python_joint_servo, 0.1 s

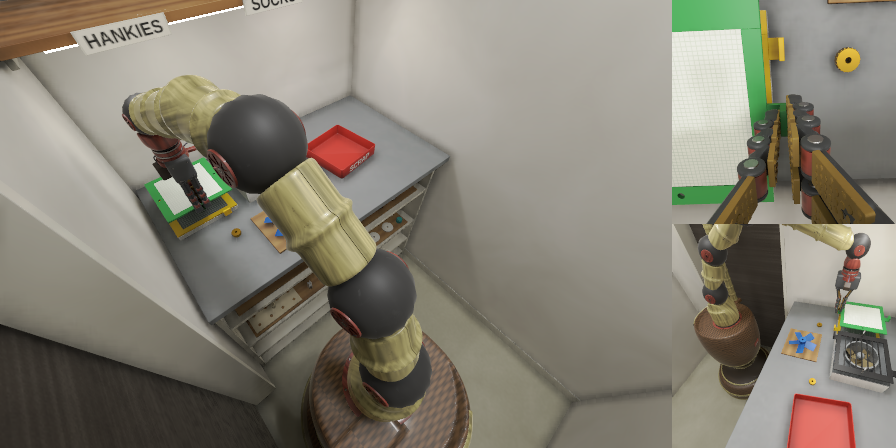R joints -9 21 20 72 0 68 -82, 681 99 912, 0 -1 -100, -100 -1 0, 5. Torso joints 29. Base. Camera 34 145 1512, 45 -39 -80, -65 -76 1
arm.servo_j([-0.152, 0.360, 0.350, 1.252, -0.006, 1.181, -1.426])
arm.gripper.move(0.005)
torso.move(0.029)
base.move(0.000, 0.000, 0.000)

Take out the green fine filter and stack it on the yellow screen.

arm.servo_j([-0.159, 0.372, 0.389, 1.281, -0.001, 1.092, -1.420])
arm.gripper.move(0.000)
